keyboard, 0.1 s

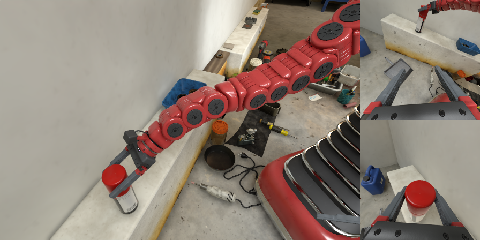R -196 502 271, -73 55 -40, -49 0 87, 64. L 310 495 127, -72 59 36, 16 -37 92, 80. Camera 677, -1 70 71, 100 1 0

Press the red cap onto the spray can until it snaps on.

R> f2 z16
